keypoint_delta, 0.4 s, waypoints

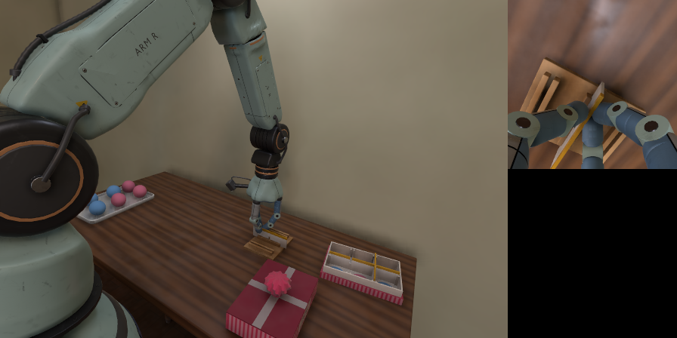R 49 389 651, 0 100 0, 53 0 85, 3, tips 0 -13 147, 8 4 148, -6 4 148. Base. Camera 435, 2 33 94, 100 -7 0

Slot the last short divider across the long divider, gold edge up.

R500491500498500496502500504t500518491i481489485m519488485 B500500500
